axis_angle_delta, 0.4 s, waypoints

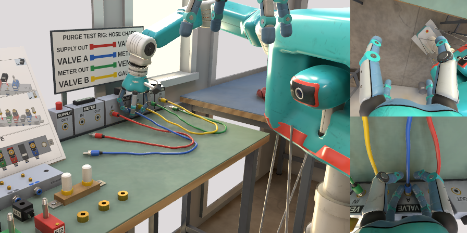R 396 -511 45, 10 -14 -99, 97 -22 13, 28, tips 0 -23 123, 23 0 123, 0 19 122, -22 0 123. L 391 149 357, 0 0 -100, 0 -100 0, 126, tips 0 73 123, 73 0 123, 0 -73 123, -73 0 123. Base. Camera 624 591 392, -31 -90 -31, -95 31 3

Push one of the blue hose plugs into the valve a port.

right position: 0.2 -0.2 0.4; rotation: 0.01 -0.40 -0.91 0.4; gripper: 4.0; thumb: 0.0 -0.1 0.0; index: 0.1 0.0 0.0; middle: 0.0 1.3 0.2; ring: -0.2 0.0 0.0
left position: 0.0 0.0 0.0
base: 0.0 0.0 0.0
